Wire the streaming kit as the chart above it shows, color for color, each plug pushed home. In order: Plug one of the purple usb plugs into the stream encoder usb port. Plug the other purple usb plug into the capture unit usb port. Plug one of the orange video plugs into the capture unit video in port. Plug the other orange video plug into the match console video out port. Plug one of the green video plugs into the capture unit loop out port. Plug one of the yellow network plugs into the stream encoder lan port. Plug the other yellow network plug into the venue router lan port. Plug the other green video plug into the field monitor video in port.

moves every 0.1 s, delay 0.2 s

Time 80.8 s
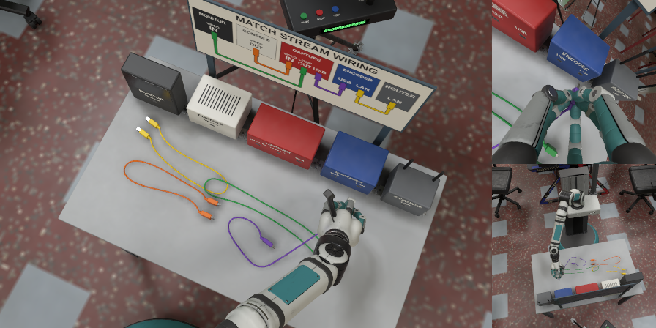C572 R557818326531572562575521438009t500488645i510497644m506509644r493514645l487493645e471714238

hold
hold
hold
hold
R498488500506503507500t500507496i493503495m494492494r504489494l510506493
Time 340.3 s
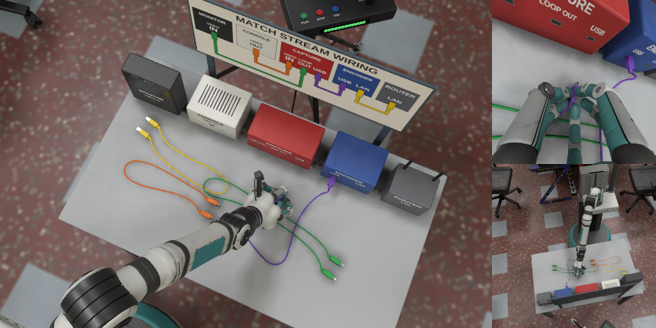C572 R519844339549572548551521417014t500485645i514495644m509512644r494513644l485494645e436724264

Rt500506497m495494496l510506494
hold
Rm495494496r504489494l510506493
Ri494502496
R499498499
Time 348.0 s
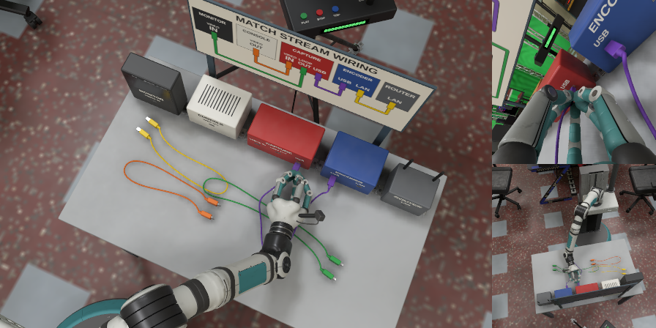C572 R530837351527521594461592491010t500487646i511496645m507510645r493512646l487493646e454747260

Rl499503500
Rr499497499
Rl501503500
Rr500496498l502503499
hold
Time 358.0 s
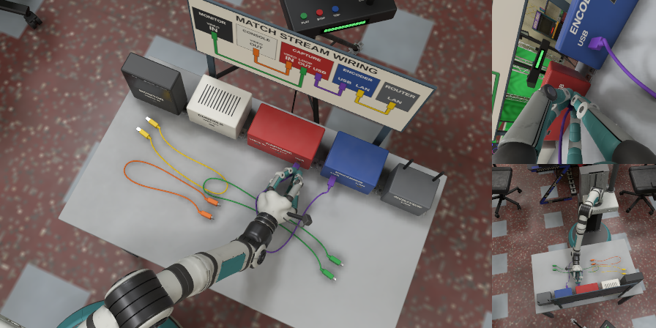C572 R530838353550523583450587506013t500485646i503498649m509510646r493514647l486493646e448742265

hold
Rt500501499
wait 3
Rt500502499
hold
R500499500500499500500i493503496l504504498
R501497500498497500500t500501499i497501497m501498499r500495497l503504498
R503496499497496501500t500499500i504499498m503501500r499497499l501503500
R504496499498493501500t500498501i507498498m504502501r498498500l499503500
R504498499500492501500i508498498r498498500
R503499499500492501500t500499500i506498499r498497499
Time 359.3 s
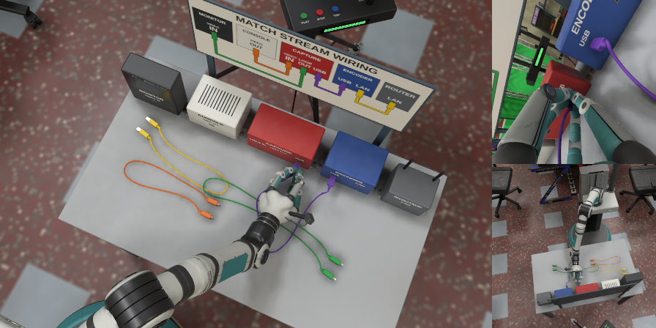C572 R530838353546526585449586502015t500484646i504497648m511510646r493514647l486493647e449742264

R502499500500493501500i504499500m499501500r498496499l500504500
Rt500501500
Ri502500501m498501500r498495499l501505499
hold
Rt500501500i502500500r498494498
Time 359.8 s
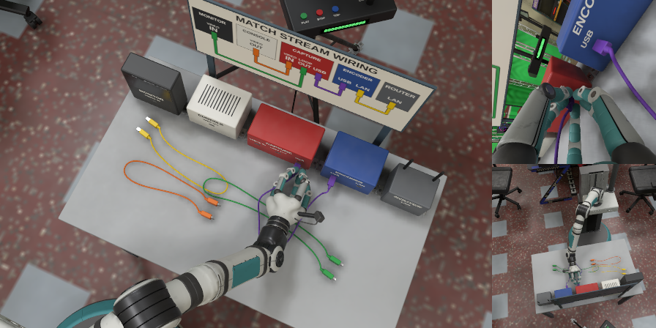C572 R532838353536526589448585496018t500483647i511496646m512512647r492515647l485493648e452744262

Rm499500500l502506499
Rr499493498l502506498
Rr499493498
Ri501500501m498499500l502507498
Ri501500500r499492497l502507498
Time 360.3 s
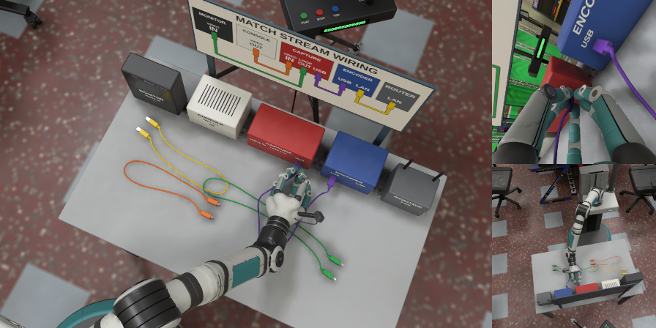C572 R532838353536526589448585496017t500484647i513496646m510513647r491515647l485493647e452744262

Rl503507498
Rr499491497
Rl503508497
Rr498491497l504508497
Rt500502500i498500500m499498500r499495498l502505498
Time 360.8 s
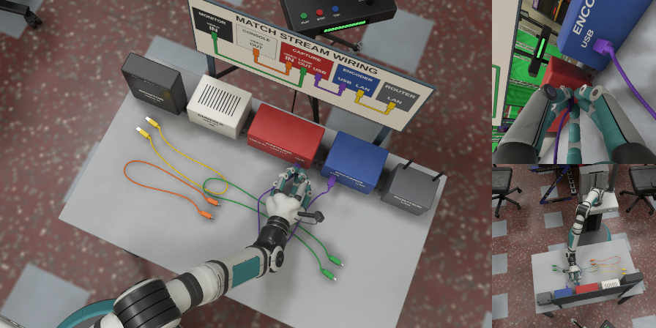C572 R532838353536526589448585496015t500485647i514496646m509512647r491514647l484494647e452744262

R499498501500499499500t500503499i496501498m497496498r502493497l506504497
R499498501500498498500t500509495i488504493m492489493r508487492l514506492
R499499502500498498500t500515491i480507486m487483486r513479485l522509485
R498499502500499498500t500513491m488484486r512479485l521510485
R498499502500499497500t500513492i482506487m488484486r511479485l521511485
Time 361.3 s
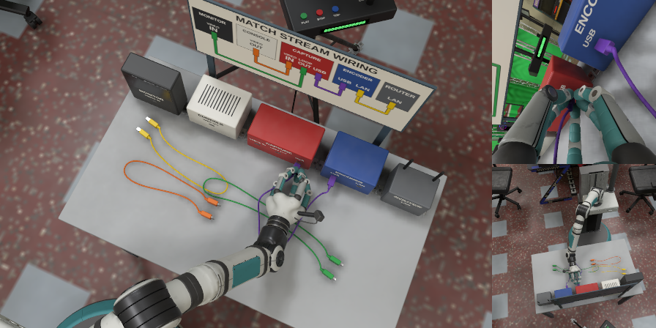C572 R531837353535526590450586495008t500489645i510497644m506508645r494513646l488493646e452745262

R498500502500499497500t500518488i476508481m484479479r515474478l527514478
R499500502
R499500502501500499500t500517488i477508481
R500500502r514475478
R500500502
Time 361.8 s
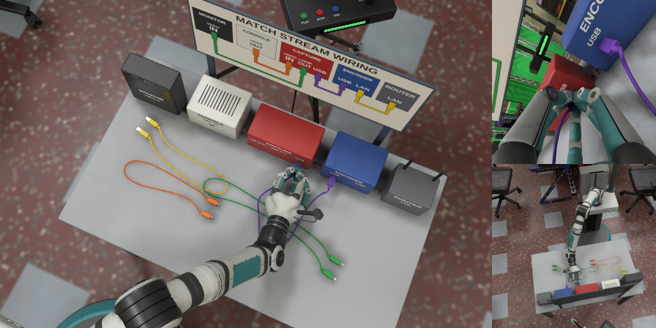C572 R531837354535524591453588495005t500490644i507497643m505507644r496512645l489492645e452746262

hold
hold
R500501502500501499500t500520485i474509476m482476475r516471474l530516473
R500501503500502499500t500523482i471510472m480473470r518469469l533517468
R500502503500502498500i470510471m480473469r518468468l534518467
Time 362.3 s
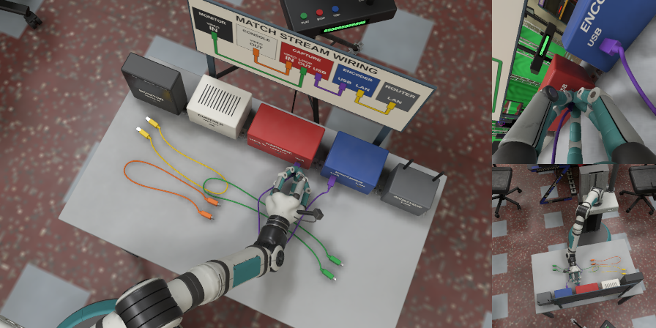C572 R531838354535523591454589496005t500490644i507497643m505507644r496511645l489492645e452746262

R500502504500502498500t500523482
hold
R501502504499501499500
hold
hold
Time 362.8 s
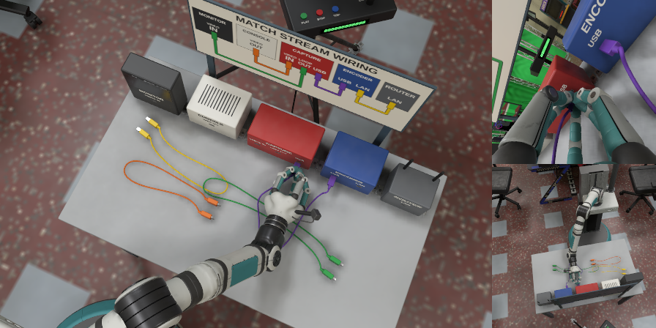C572 R531838354538521590456590497004t500490644i506498642m505507644r496511645l490492645e452747263

hold
R501502504500500499500
R501502505501500498500
R501502505502500498500
R501502505501500498500
R501501505
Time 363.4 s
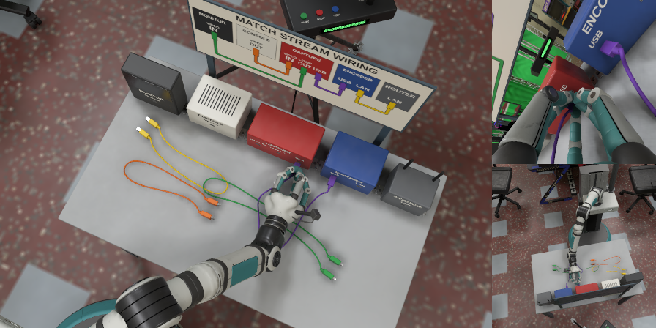C572 R531838355538518591459591499004t500490644i506498642m505507643r496511645l490492645e452748263

hold
R501501505500500500500l533519468
hold
Rr517468469
hold
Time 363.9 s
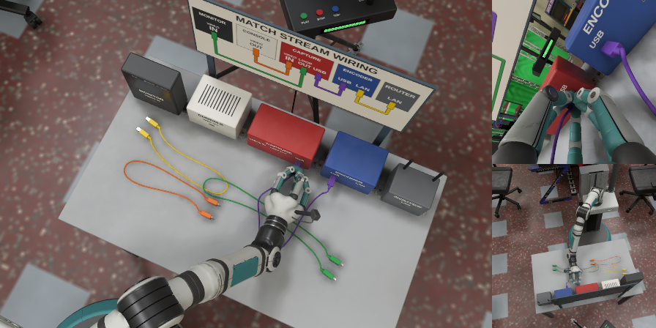C572 R531838355538517591460592500004t500490644i506498642m505507643r496511645l490492645e453749263

Rt500522483i472509474m481474472r516469471l531519470
R500500504t500519486i475508478m483476476r514471475l528518474
R500500503t500518488i477508481m484478479r513473478l526517477
R499500502499500500500t500516489i479507483m485479481r512474480l525517479
R499499501i480507484m486480482r511475481l524516480
Rt500515490m486481483r510476482l523516481
Ri481507485l522516481
Rt500514491m487482484r510477483l522516482
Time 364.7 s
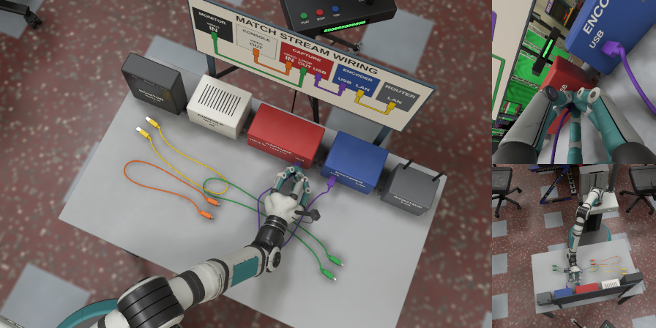C572 R531838355538518591460592499005t500490644i507497643m505507644r495512645l489492645e452748263

Ri482506486
R499499501499500500500r509477483l521516482
R500498501498500500500
R500497501496500500500t500510494i486505490m490486489r508483489l517510488
R501497500494499497500t500504498i495502497m496495497r503493497l506504497
R501497500494498494500t500499500i500499500m501500500r500499500l500499500
R502497499494498492500i500500499r500500499
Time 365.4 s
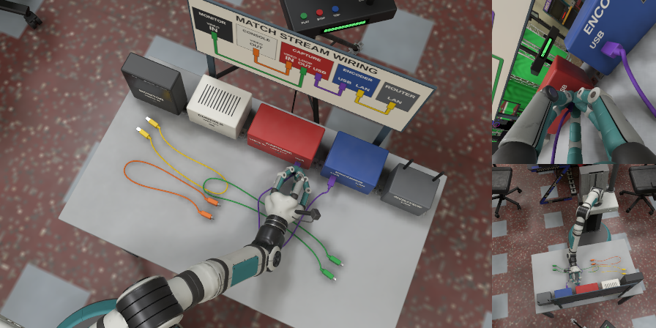C572 R531838355538521590460592495006t500490644i507497643m505507644r495512645l489492645e452746263

R502496499495498491500t500501499i498501499m499499499r501498499l501501499
R502497499495498491500i498501499m499499499r501498499
R500498498495498492500t500500499i499500499m500500499r500499499l500501499
R498498497495498492500t500497499i503499499m502503499r498502498l497499499
R495499496496498492500t500492501i509497501m505507501r494505499l493500500
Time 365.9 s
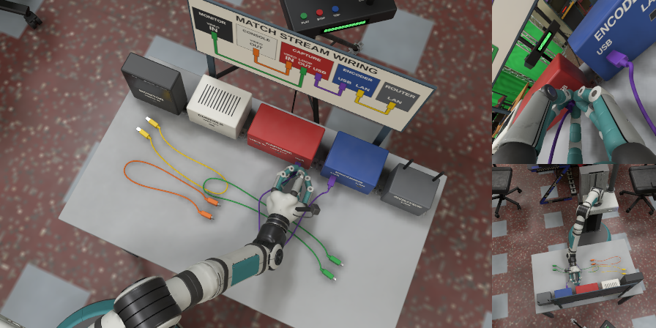C572 R532837354538525589474595485010t500487645i510496644m507509645r494514647l487491646e451745262

R492500495498498492500t500492501i510497502m506507501r493505499l493501500
R489501495499499493500t500496502i506499503m503504502r496501501l497502501
R489501494500500494500t500498501i504499502m502503501r498500501l498502501
R490501495500500496500t500499501l499501501
R495500496
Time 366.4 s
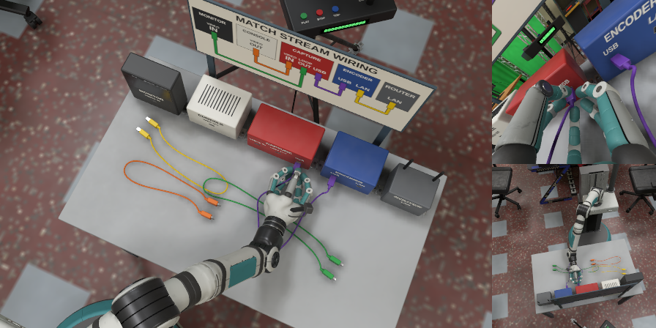C572 R529838352539524589488597479026t500480646i519494646m512516646r487518646l481492646e451743262

R498499498t500499500i501500500m501501500
hold
Ri501500500
R499499500501500499500t500502500i499500500m499499500r500499500l502501500
R499500500502500499500t500501500m500499500
R499500501504500499500t500504498i493502497m496495497r504495497l507503496
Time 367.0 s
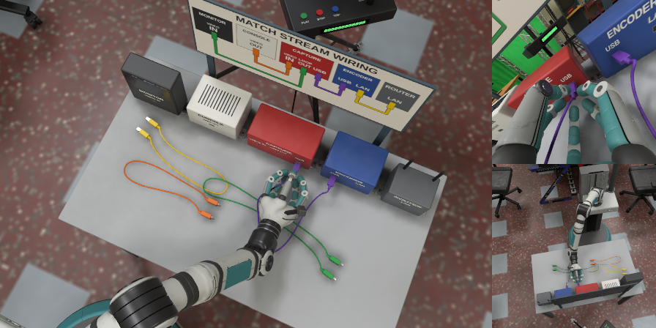C572 R527838351540523589491597479028t500478646i520494646m513518646r487518646l480493647e450742262

R500500501504500498500t500501500i499500500m500499500r501500500l501501500
R500500501504500498500t500504501i497501501m498498501r502498501l503501501
R500500500504500498500i498501502m499499502r501499502
R500499500t500504501i496501501m498497501r502497501l504501501
R500499501502500499500t500505500i495502500m497496500r503496500l505502500
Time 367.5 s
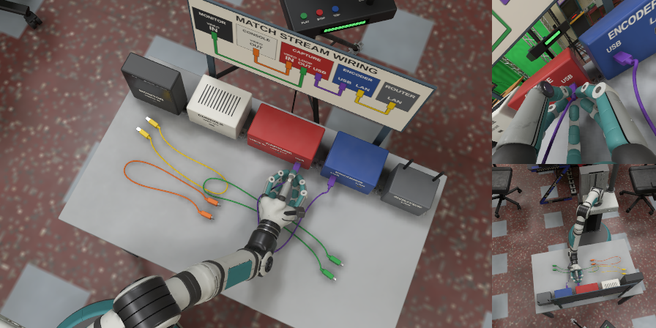C572 R528838352540516590493599485021t500482647i517494647m511515646r489516646l483495647e452746263

Rm497496500r503495500
R500499502t500505497i493502496m496494496r504494496l507502496
R500498502t500501499i498500499m498498499r501497499l501500499
R500499502i499500500m499499500
Ri498500499m500499500r500499500l502500499
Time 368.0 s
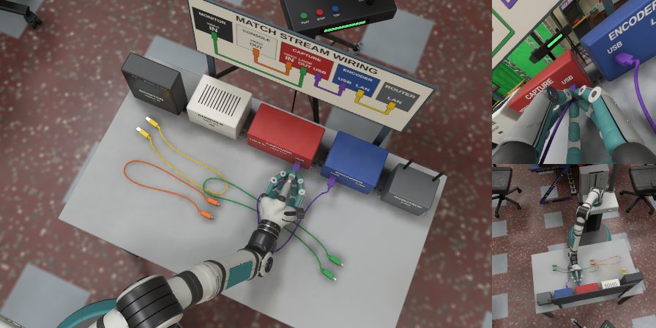C572 R528838352540513591494599488008t500488646i512497646m507510646r493510646l489497646e452747263

Rt500507496i490503494m494491494r506491494l511503494
Rt500513492i482506487m489484487r511484487l520506487
Rt500512493i482505489m490486489r510486489l518506488
R500499503t500517488i473508479m486479481r515480481l527508479
R501499504t500519487i471509477m485477478r516478479l530509476
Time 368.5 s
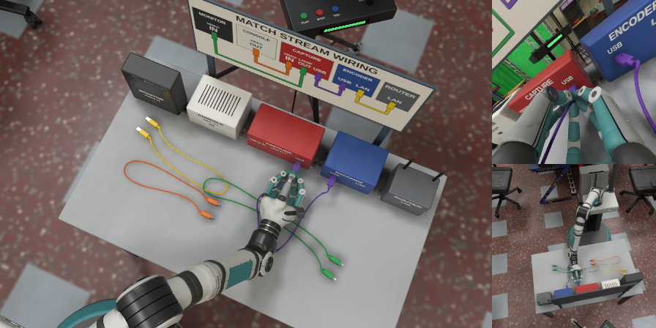C572 R528838353540513591495599488004t500490645i511497646m505509645r494508645l489497646e452748264

R501498506
R501499507
R502499508
R502499509
R503499510
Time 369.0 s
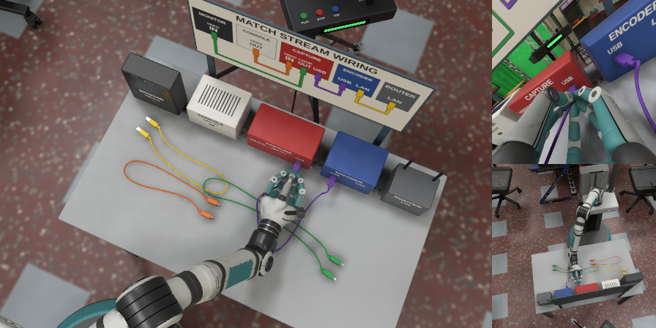C572 R528838353541513590494599488002t500492644i511497646m505508645r495507644l489497646e452748264

R503499511
hold
hold
R502498509
R503498510
R503498511
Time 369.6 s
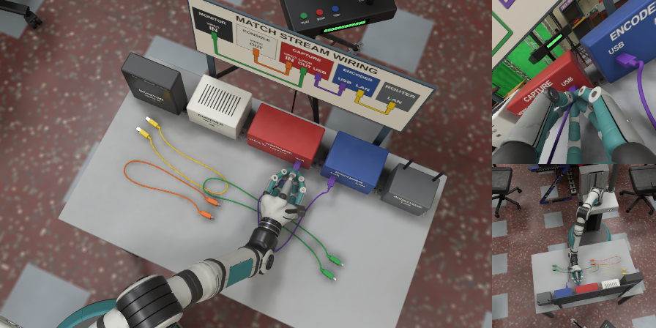C572 R529839354541513590494599488002t500492644i511497646m504508645r495508644l489497646e452749264

hold
R503498512
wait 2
R502498508
R500498504
R499498501
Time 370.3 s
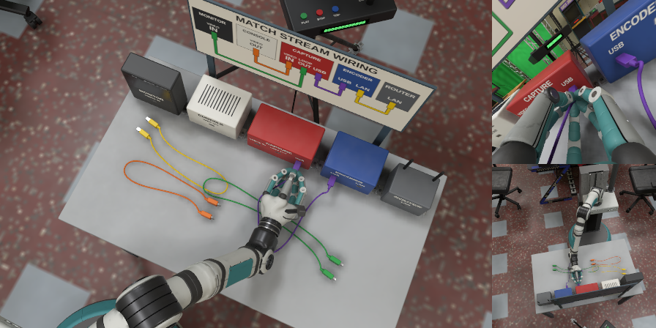C572 R529839354541513590494599488002t500492644i511497646m504508644r495508644l489497646e452749264

R498498499499499500500t500517488m485478479
R498498499496499501500t500512492i477507484m489483486r511484487l523506484
R498497499494498501500t500502498i491502494m497494496r503495496l509502494
R499497498492497500500t500491502i504498500m505505501r495506502l495498500
R500497497492496499500t500494502i503498501m504504502r496505503l496498501
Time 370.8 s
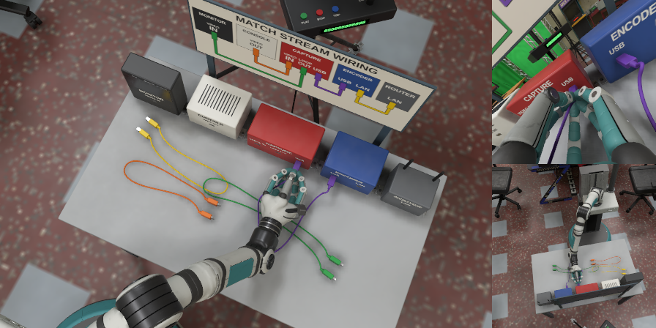C572 R529838354539518590494598483003t500490645i511497646m505508645r495508644l489497646e452746264

R501496495491495499500t500491502i507498501m507508502r494507502l494498501
R503495494490494499500t500496501i504499501m504504502r497503501l497499501
R506492493488494498500t500495500i505498500m504505500r496504500l495498500
R508489492486493498500t500499500i502499500m501501500r499502500l498499500
R510483489485492498500t500496500i504499500m502503500r497504500l495498500
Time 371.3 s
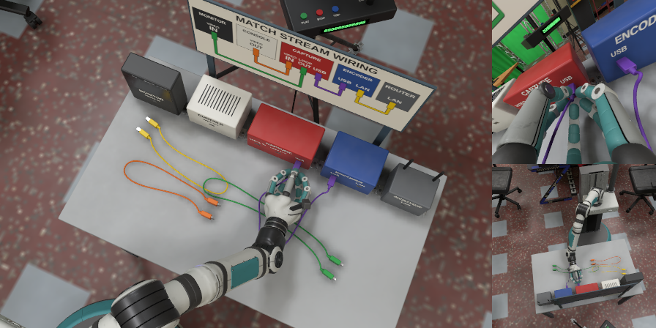C572 R530837351532532589498594466021t500481647i517494646m511515646r490514646l483495647e451741260

R510477487485490497500t500494500i507498500m504505500r496506500l494497499
R508469486485490497500t500494500l494497498
R505467488485490498500l496499499
R502476492490494499500l499500500
hold
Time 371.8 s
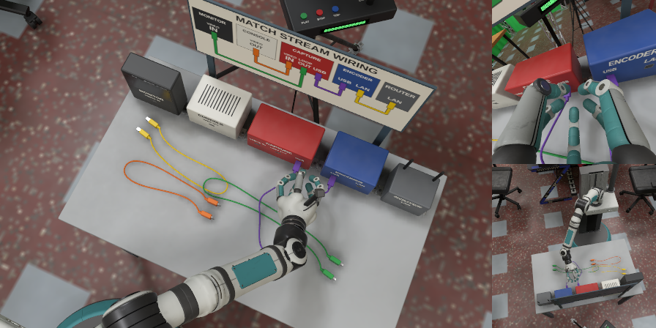C572 R534825345519554582510582443035t500474646i524492646m515520646r485521646l475491646e449732255

Rl501500501
hold
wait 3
R498498500
hold
hold
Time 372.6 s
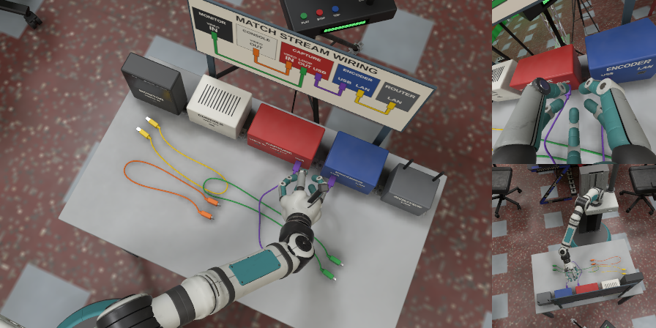C572 R534823345518557580511580441036t500474647i525492646m515521646r485521646l475492647e448731254

hold
R491490495498506500500i499500500r500499500
R482482492497512500500
R471479491495518499500
R463484491492521499500
R455488493489522499500
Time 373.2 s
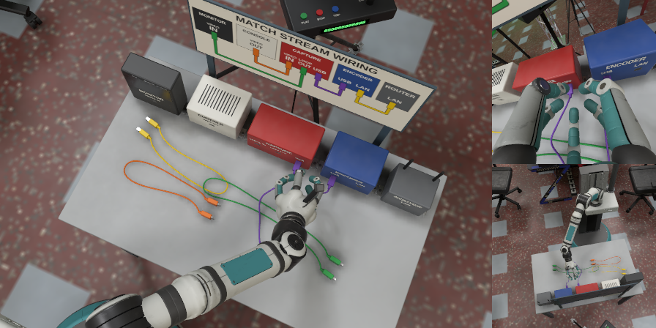C572 R530819342527559576504578438036t500474647i524492646m515521646r485521646l475492647e439719253

R452493493487522500500
R456496494488519500500
R463498495490516499500
R461502495489516498500
R456505495488517498500
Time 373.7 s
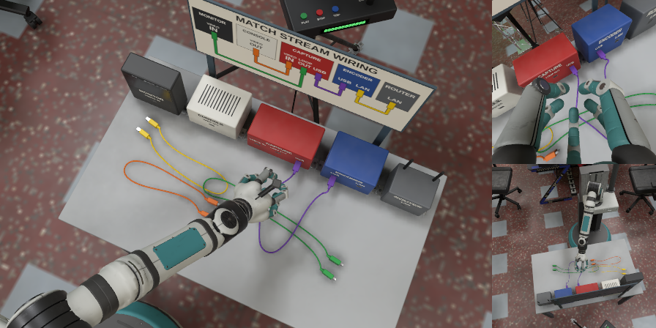C572 R509814338552571549480565427036t500474647i524492646m515521646r485520646l475492647e418704254

R453507496486517499500
R453509496484518500500
R453514496483518501500
R455517497482518501500
R458521497482518500500
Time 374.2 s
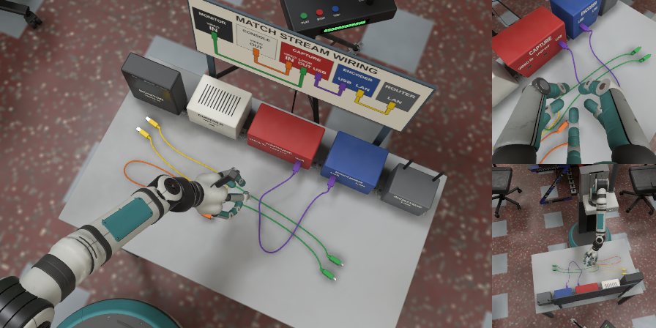C572 R486818335563577512457547423036t500474647i524492646m515521646r485520646l475492647e406704262

R463525497482517499500
R473527496485514499500
R483526496488510499500
R492522496493505500500
R498517497496502501500
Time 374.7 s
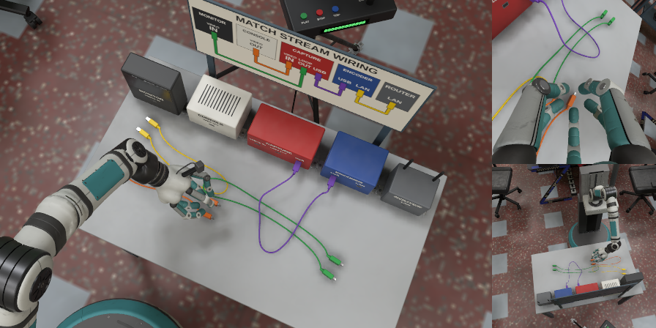C572 R467830332562573471436526428036t500474647i524492646m515521646r485520646l475492647e403717280

R501508498
R501502499
hold
hold
hold
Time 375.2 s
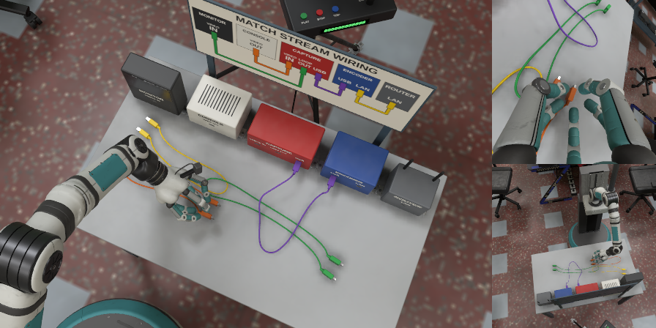C572 R466836332560572465433521429036t500474647i524492646m515521646r485520646l475492647e404720283

hold
R502500498
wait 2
R501499499
hold
R501500498
R501503496500501500500
R502506494500503500500
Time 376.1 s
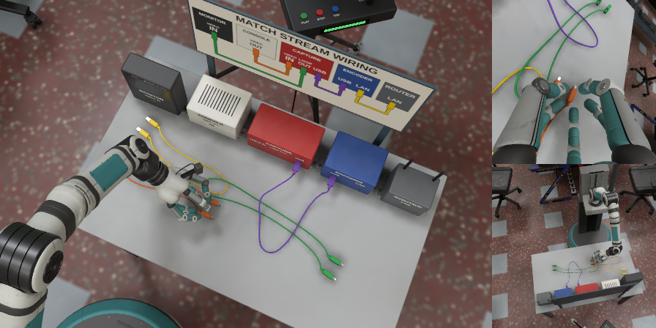C572 R466836331560572465433521429036t500474647i524492646m515521646r485520646l475492647e404721283

R503509494
R503511496
R502510498
R501509499t500501500l502501500
R500507499t500504500i497501500m498497500r502498500l503501500
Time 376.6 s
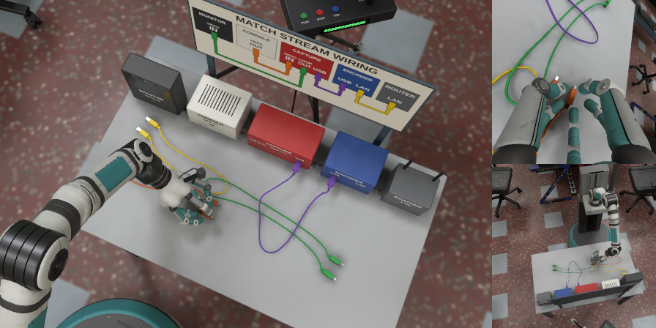C572 R467841330559572463431521430036t500474647i524492646m515521646r485520646l475492647e406723285

R499505499t500503499i496501499m497497499r503497499l505502498
R498503499t500501500i500500501m500500501r500500501l501501500
R498502499t500502500i498501500m499499500r501498500l503501500
R499502498t500504501i497501501m498497501r502497501l503501501
R499502498i496502500l504501500
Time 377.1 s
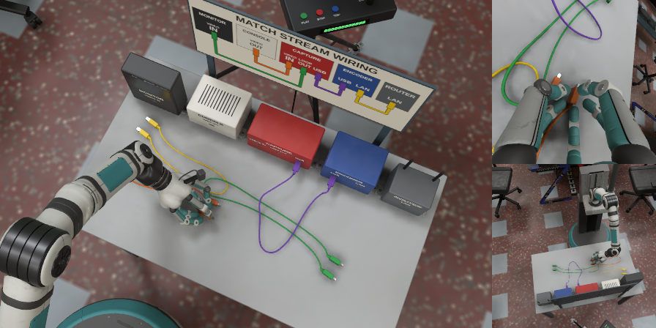C572 R467844330559572464432521430030t500477646i522493647m514519646r487518646l479493646e406725286

Rt500504500i496502500m497496500r502497501
Rt500503499i496501498m497497498r501498499l503502499
Rt500506497i492503496m495493496r504494497l508503497
R500500499t500509495i487504493m492489493r506490493l512505493
Rt500509495i487504493m492489493r507488492l513505492
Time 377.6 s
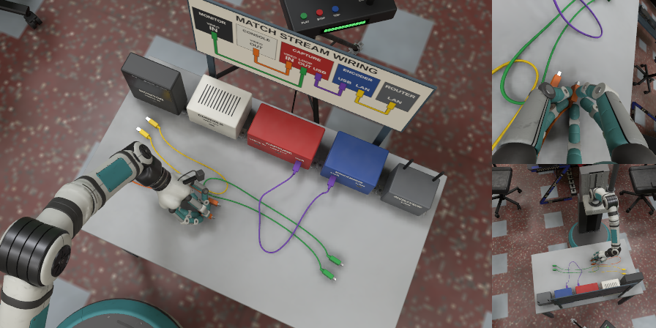C572 R466845330559572464432521430017t500483646i516495645m510514645r491514646l485494646e406725286

hold
R500499499m495493495r505490494
R500498499
R501496499
R501492499
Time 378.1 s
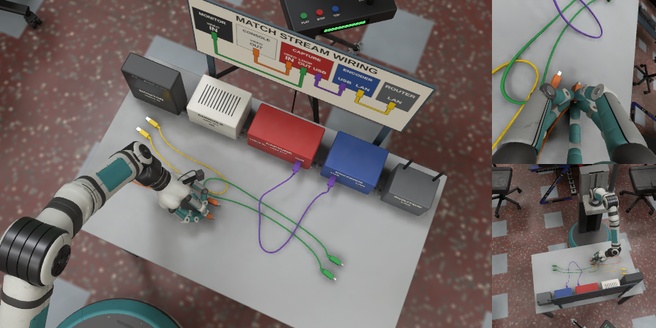C572 R466844330559572464432521430010t500487644i512496644m507510643r494512644l487494644e405725286

R500487498
R500483498t500506497
R500480499
R501479499
R501483499
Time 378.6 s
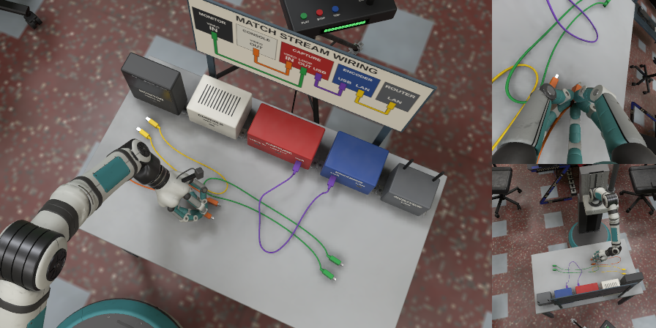C572 R466838330559572464432521430010t500487644i511497643m507510643r494512644l488494644e404721284

R501491499
hold
hold
hold
R502489500507497501500
R505480501514493502500
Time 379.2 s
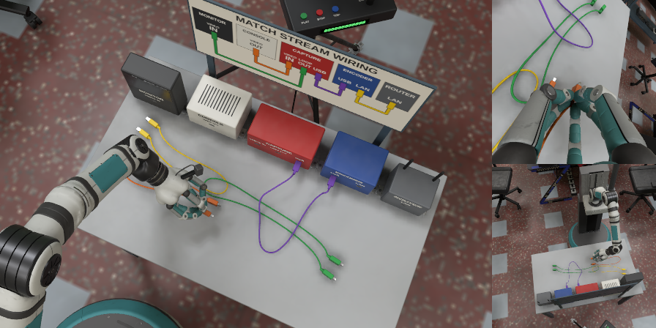C572 R466833330559572464432521430010t500487644i511497643m507510643r494512644l488494644e404719282

R509477502518489504500
R511483505520488505500
R514487508522488505500
R515490509522488505500
R516492509521488505500
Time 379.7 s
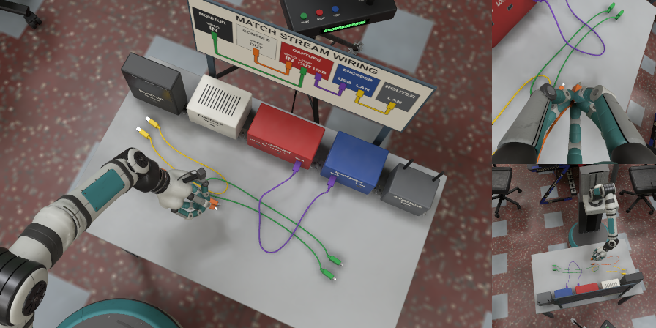C572 R470825333558581495441537428010t500487644i511497643m507510643r494512644l488494644e403705266

R516494509521488505500
R516496510521489506500
R516498510520489507500
R515499510517490507500
R514500509515491506500
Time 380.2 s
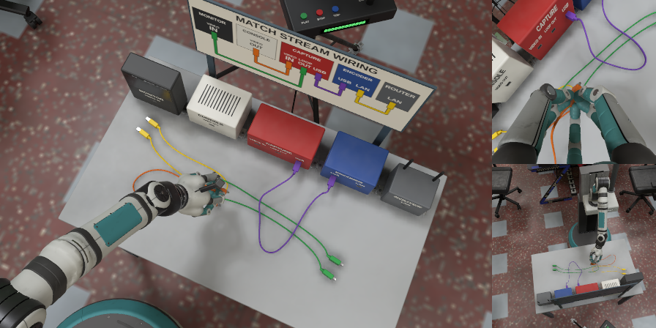C572 R478822340547580537451558436010t500487644i510497643m507510643r494512644l488494644e408701256

R516501511517491507500
R519503512520489508500
R521505514521487509500
R522507515522486509500
R521510515522485509500
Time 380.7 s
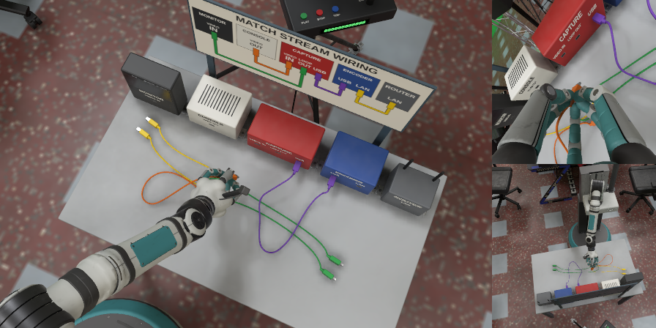C572 R486823347527568568453571447010t500487644i510497643m507510643r494512644l488494644e422708256

R521511515522485509500
R519513515521485508500
R517514514520485505500
R515515513518486503500
R513515512515488501500
